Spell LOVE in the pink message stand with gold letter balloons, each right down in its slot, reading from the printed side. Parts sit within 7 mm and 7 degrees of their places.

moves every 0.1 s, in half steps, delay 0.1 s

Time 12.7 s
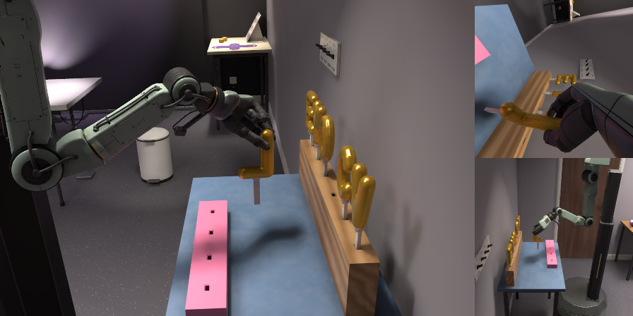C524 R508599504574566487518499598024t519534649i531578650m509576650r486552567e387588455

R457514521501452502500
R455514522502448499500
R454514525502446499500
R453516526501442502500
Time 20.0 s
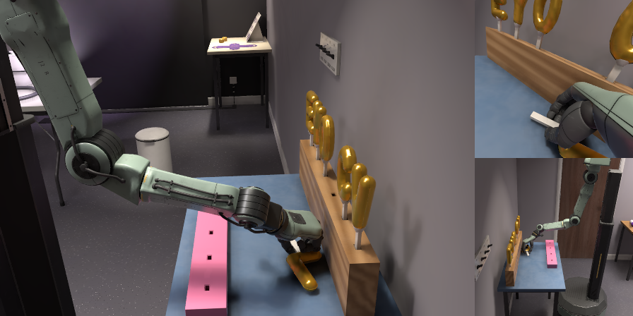C524 R528663480502594533595487529014t520540649i531573650m508572651r487548580e419586455

Rt500506498i499497499m500497498r500500499
Rt501516495i499494497m499493496r500500497
Rt503525492i498491496m499488495r500500496
Rt503526491i498489496m499488495
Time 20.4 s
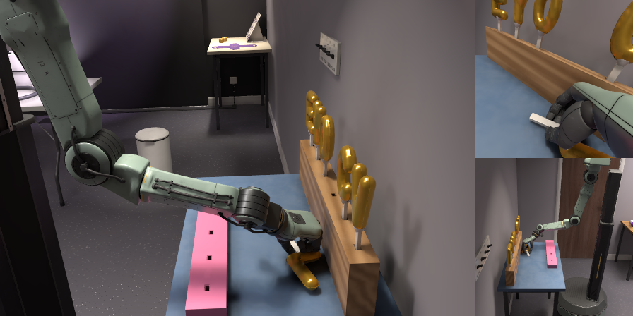C524 R528664480502594533595487529011t519541648i531572650m508571650r487548578e419586455

Rr500500496
R500496500i498488496
R500482500r500500497
R500468500r500501497
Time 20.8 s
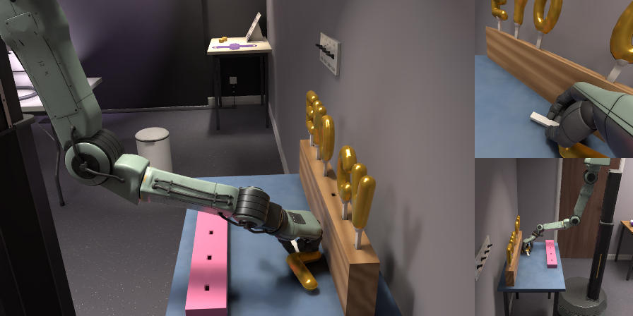C524 R528663480502594533595487529010t519542648i530572650m508571650r487548574e418586455

R500458500
R500454500r500501497
R500454500
R498454501r500501497
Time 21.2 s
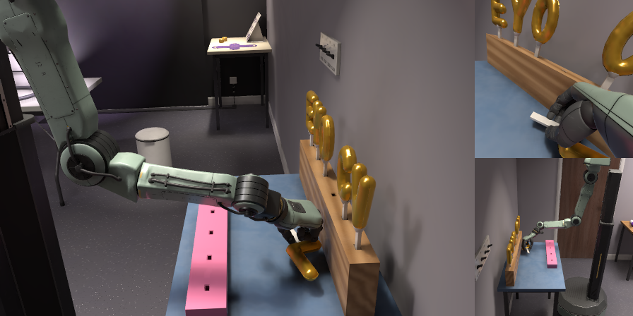C524 R528653480503594533595487529010t519542649i530571650m508571650r487549570e415587456

R494448506498496497500
R488442514493492488500
R478446522481482476500r499502499
R469454530473474467500
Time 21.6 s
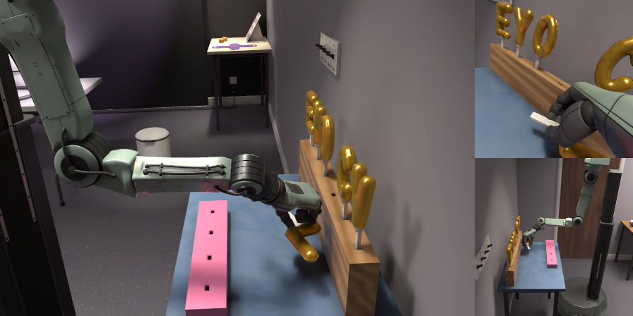C524 R526642481508595529592482534010t519542649i530571650m508571650r487550568e409588457

R470460532471470459500
R472464531470468457500
R475466529469468460500
R478468529469468460500
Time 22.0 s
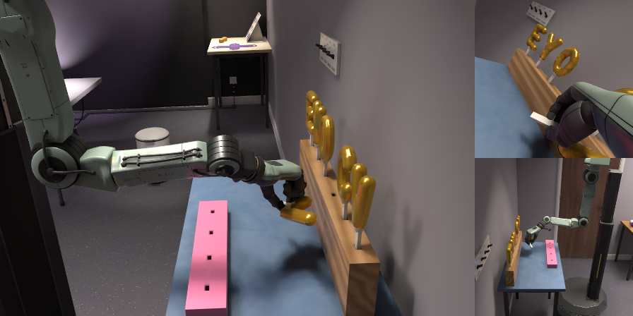C524 R521633487532594511574468559010t519542649i530571650m508571650r486552567e396589458

R485468530471468459500
R493470527471470459500
R503474524472472461500
R513478518474472464500
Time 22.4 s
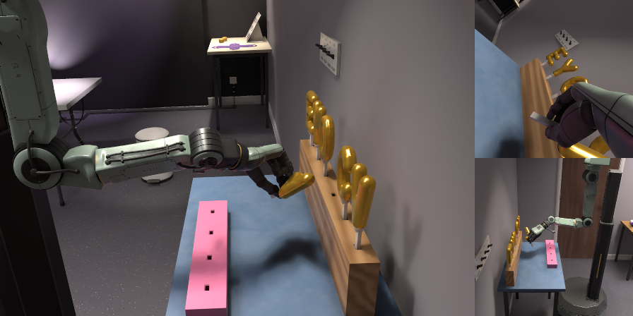C524 R519625493559581500547466581010t519542649i530571650m508571650r486552567e389588457

R525480511475474466500
R535480507476476468500
R541482503477476469500
R548484499478478471500
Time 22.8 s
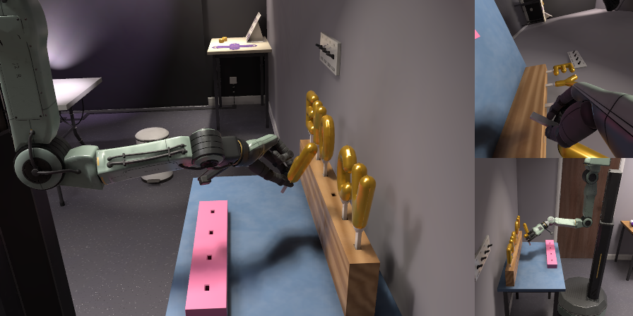C524 R526620496577564500522474594010t519542649i530571650m508571650r486552567e394589458

R552488497478478471500
R555488495478478471500
R559488493479480473500
R560490492480480475500
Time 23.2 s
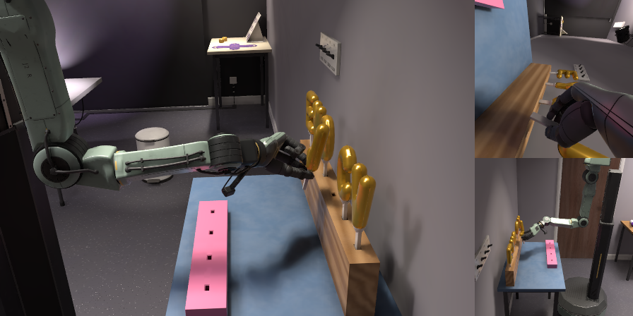C524 R539616495589545504501487599010t519542649i530571650m508571650r486552567e405588458

R551494493484484477500
R539500495488488484500
R526510496493494492500
R517518497496498498500
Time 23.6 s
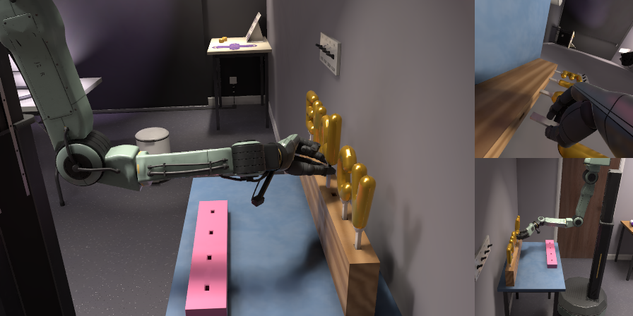C524 R549615494594532510489499599010t519542649i530571650m508571650r486552567e415587458

R508514498
R502504499500500500500
R500500500
hold
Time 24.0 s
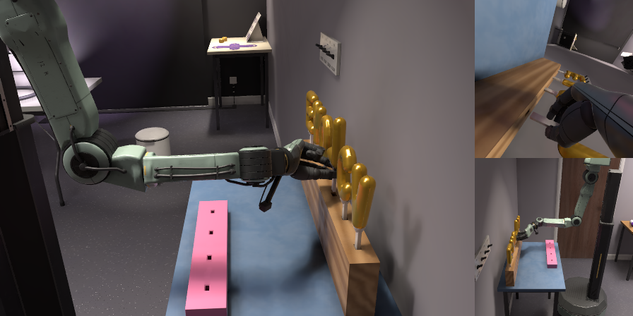C524 R551617494594532511489500599010t519542649i530571650m508571650r486552567e416587458

hold
R501504502
R502508503498502501500
R502510503498502504500
R501510502498502504500
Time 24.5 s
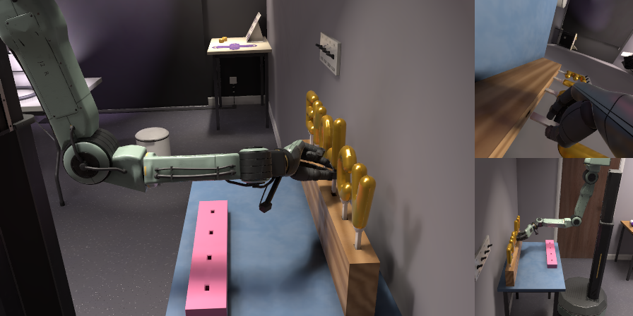C524 R551619494594533509490501599010t519542649i530571650m508571650r486552567e417586458

R500510500
R500512500
R500512500
R500510500
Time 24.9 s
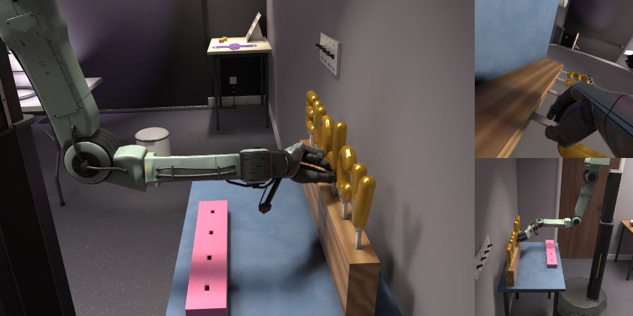C524 R551621494594534509490501600010t519542649i530571650m508571650r486552567e417586458

R500510500
R500510500
R500510500
R500510500
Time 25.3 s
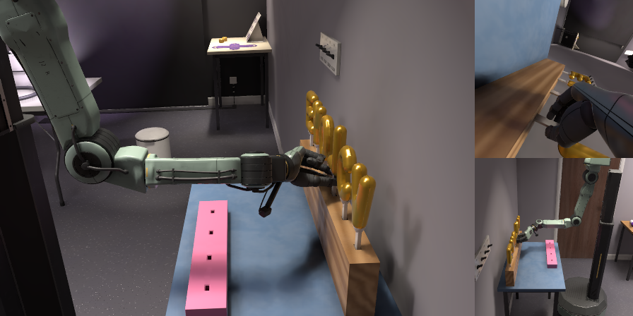C524 R551623494594534509490501600010t519542649i530571650m508571650r486552567e417586458

R500512500
R500512500
R498510501
R498510501
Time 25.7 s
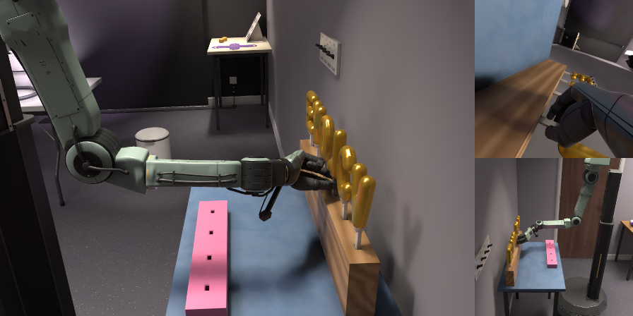C524 R551626494594534509490501600010t519542649i530571650m508571650r486552567e418586458

R500512500
R500510500
hold
hold
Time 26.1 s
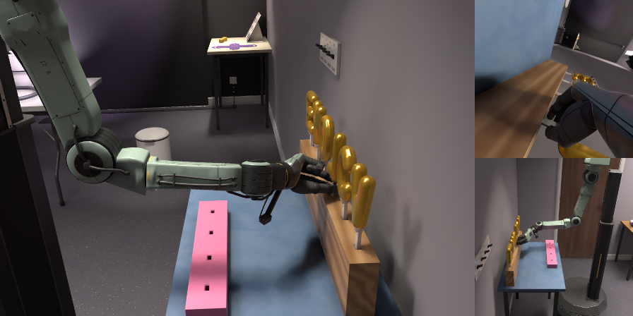C524 R551628494594534509490501600010t519542649i530571650m508571650r486552567e418586458

Rt501514496i499494498m499493497
Rt500501500i500499500m500499500
Rt500499500i500501500m500501500
hold
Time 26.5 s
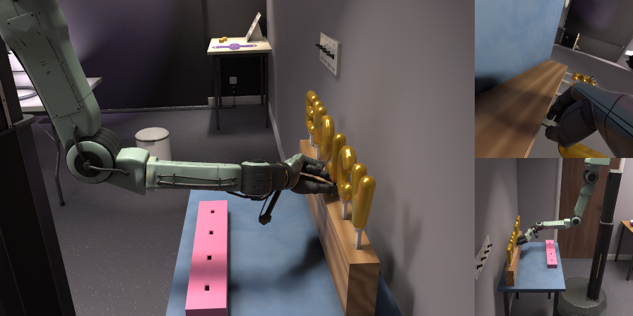C524 R551628494594534509490501600012t519540649i530572650m508571650r486552567e418586458

Rt501500500i500501500m500501500
R500500500i500501500m500501500
Rt501496500i500505500m500505500
Rt501492499i500508500m500509500r500498505
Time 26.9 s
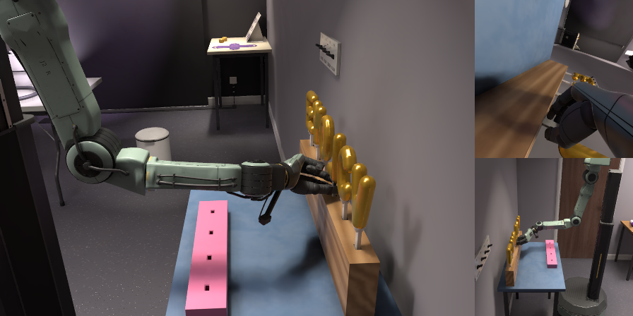C524 R551628494594534509490501600017t519538649i530574650m508573650r486552567e418586458

Rt500491499i500508500r501497508
Rt500494500r501497508
Rt500498500r500499506
Rr500499505
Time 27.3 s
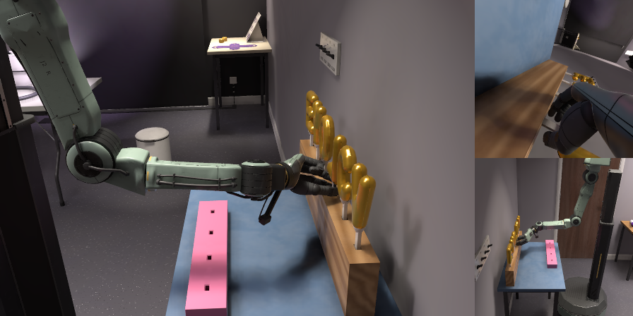C524 R551628494594534509490501600033t519530649i530582650m508581650r487549576e418586458

hold
R499500498
hold
hold
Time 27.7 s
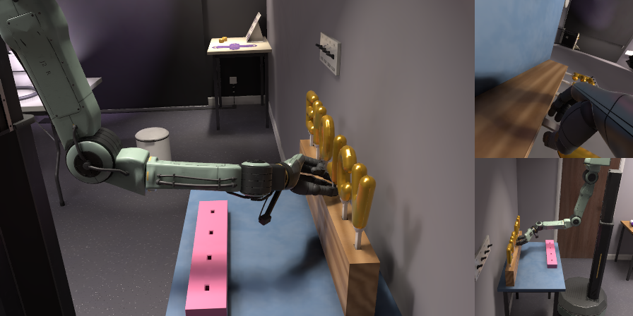C524 R551628494594534509490501600032t519530648i530582650m508581650r487548579e418586458

hold
R486498499t500497500i500503500m500504499
R473494498t500493500i500507500m500507499
R463492497t500493500i500507500m500508500
R459488497
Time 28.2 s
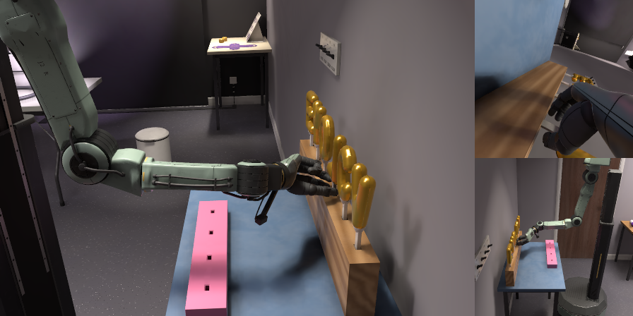C524 R547627494594534509490501600041t519526648i530586650m508586649r487548579e413587458

R465476495500498507500
R476464496500496516500
R485458495500496523500
R492456495497496530500
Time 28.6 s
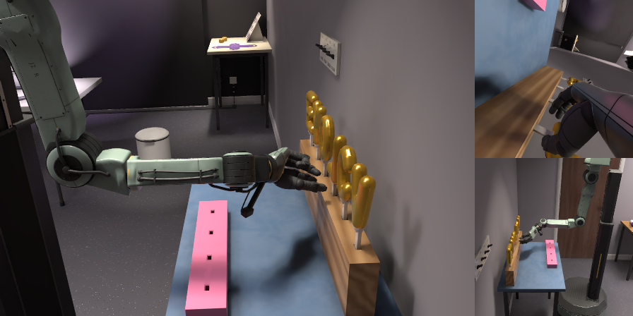C524 R540622493590541510488500599047t519523648i530589650m508590650r487548579e408588458

R497452495495498535500
R500452496495502538500
R502452499492506542500
R504452500489510544500
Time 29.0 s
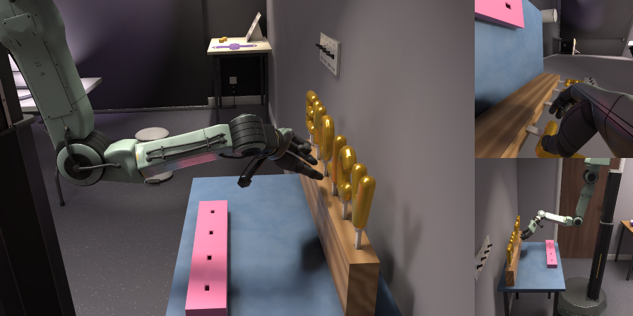C524 R538613492577564509488501599047t519523648i530589650m508590650r487548579e418586458

R507450500486516546500
R513450502481522546500
R517450506478528546500
R521452508476534542500
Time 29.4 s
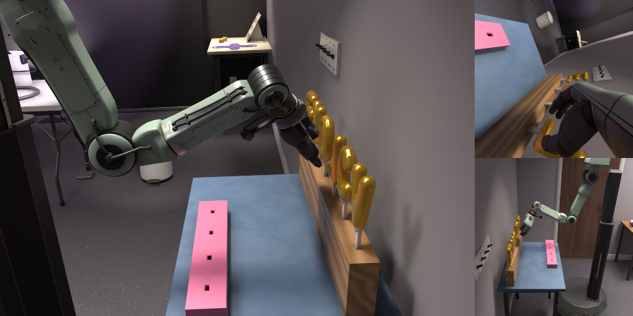C524 R539603491551585491500511599047t519523648i530589650m508590650r487548579e437580461

R524456509473540537500
R527460510472544531500
R529468510471548522500
R529474510472550515500
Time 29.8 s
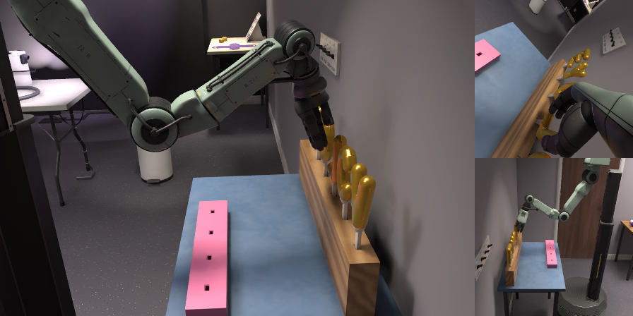C524 R543595491520590462525533591047t519523648i530589650m508590650r487548579e455569471

R528478511472550508500
R527482510472550503500
R527488510472552496500
R525490511473552490500
